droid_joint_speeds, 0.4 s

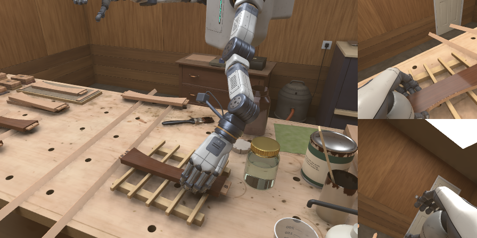R joints 87 13 -80 72 -140 18 -130, 616 148 425, 47 58 -67, 54 42 73, 54, tips 15 12 124, 21 81 125, 4 81 126, -12 82 122, -27 84 109. L joints 41 33 69 30 13 -54 -36, 471 561 48, 25 -29 -92, -79 -61 -3, 39, tips 15 -18 124, 21 -72 126, 4 -71 125, -13 -71 122, -27 -70 109. Torso joints 776. Camera 698 1025 491, -34 -81 -47, -92 39 0

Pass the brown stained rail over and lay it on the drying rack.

[0.00, 0.00, 0.00, 0.00, 0.00, 0.00, 0.00, 0.43, 0.000, 0.000, 0.000, 0.000, 0.000, 0.000, 0.000, 0.000, 0.000, 0.000, 0.000, 0.000, 0.000, 0.000, 0.000, 0.00, 0.00, 0.00, 0.00, 0.00, 0.00, 0.00, 0.57, 0.004, 0.094, 0.028, 0.001, -0.049, 0.013, 0.000, -0.026, 0.005, -0.001, -0.016, 0.002, -0.001, -0.015, 0.001, 0.000]
